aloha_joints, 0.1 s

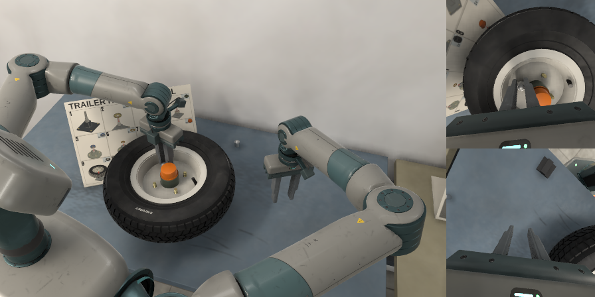R joints 96 38 -106 97 -86 77 15, 635 -222 157, -1 0 -100, -67 75 1, 39. L joints 92 36 -98 109 -92 82 -112, 575 152 160, 1 0 -100, -9 -100 0, 18. Torso joints 746. Base. Camera -66 -404 1086, 61 33 -72, 49 -87 1
[1.598, 0.623, -1.718, 1.897, -1.608, 1.431, -1.950, 0.14, 1.683, 0.668, -1.856, 1.685, -1.504, 1.348, 0.269, 0.31, 0.746, 0.000, 0.000, 0.000]

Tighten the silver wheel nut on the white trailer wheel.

[1.598, 0.626, -1.718, 1.898, -1.599, 1.436, -1.954, 0.26, 1.684, 0.668, -1.856, 1.686, -1.505, 1.348, 0.270, 0.31, 0.746, 0.000, 0.000, 0.000]
